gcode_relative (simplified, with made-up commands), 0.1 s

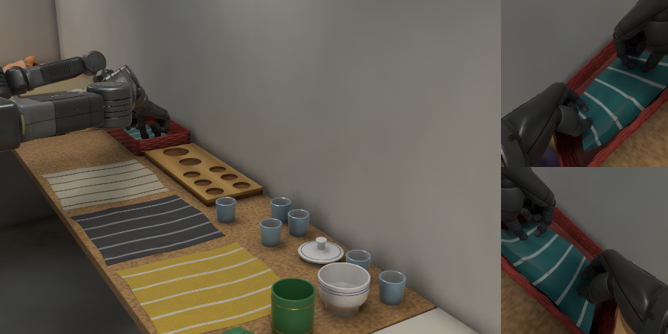R 701 50 21, 1 10 -99, 100 -5 1, 4, tips 15 33 124, 16 61 125, 6 44 74, -10 40 66, -21 39 60. L 744 197 21, -5 -9 -99, -86 51 0, 5, tips 15 -33 125, 16 -61 126, 6 -43 75, -10 -40 66, -21 -39 60. Base. Camera -380 -1375 602, 68 65 -35, 69 -72 0

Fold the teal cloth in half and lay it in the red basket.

T1 G91 G1 X-2.2 Y-0.6 Z0.3 A0.0 B0.0 C0.0 S4.7
T2 G91 G1 X0.3 Y-0.7 Z0.2 A0.0 B0.0 C0.0 S4.7
